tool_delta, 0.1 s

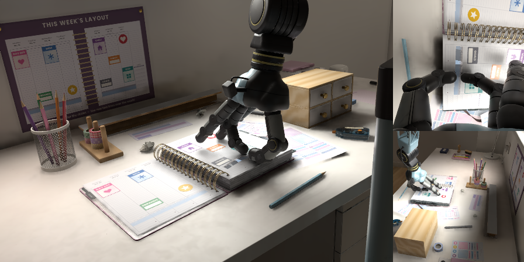R 73 329 696, -25 96 -9, -61 -9 79, 8, tips 0 -16 156, 30 115 166, 0 15 156, -30 116 164. Base. Camera 361, -3 36 93, 100 9 0

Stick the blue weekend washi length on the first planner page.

R502500497501491499499t500498501i500501499m500502502r500501499
